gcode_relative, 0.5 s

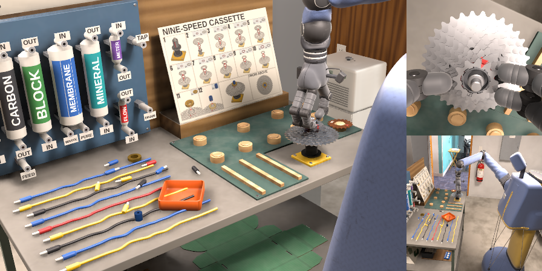R 581 -501 930, -1 0 -100, -10 99 0, 47, tips 0 -35 158, 15 34 160, -15 34 160. Camera -172 675 1521, 65 -64 -41, -72 -69 -5

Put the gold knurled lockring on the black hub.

G91 G1 X6.9 Y5.7 Z18.3 A0.0 B0.0 C0.0 S48.0
M100 (index) 0.0 1.4 1.1
